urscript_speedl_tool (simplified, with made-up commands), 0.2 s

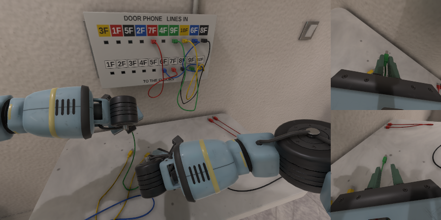R 53 412 358, 41 51 76, 88 0 -47, 28. L -157 336 445, -24 71 67, 81 -24 53, 12. Base. Head 2 31. Camera 1208, 0 51 86, 100 0 0

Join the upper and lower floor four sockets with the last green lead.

right: speedl(in_tool([0.016, -0.012, 0.033, -0.21, 0.00, 0.12]), a=5)
right: rq_move(190)
left: speedl(in_tool([0.000, 0.000, 0.000, 0.00, 0.00, 0.00]), a=5)
left: rq_move(255)
set_base([0.000, 0.000, 0.00])
set_head([0.00, 0.00])
